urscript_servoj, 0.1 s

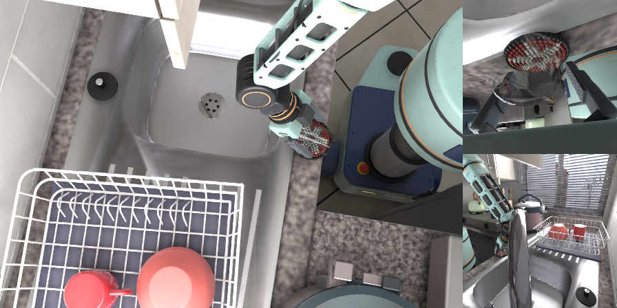R joints 85 49 13 105 7 61 21, 190 -381 27, 10 59 -80, -99 17 0, 74. Torso joints 243. Camera 489 -505 988, -23 -4 -97, -17 98 0
servoj([1.4851, 0.8581, 0.2231, 1.8264, 0.1144, 1.0570, 0.3685])
rq_move(19)
set_torso([0.243])

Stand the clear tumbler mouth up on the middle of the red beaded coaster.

servoj([1.5089, 0.9611, 0.2348, 1.7043, 0.1423, 1.2645, 0.3494])
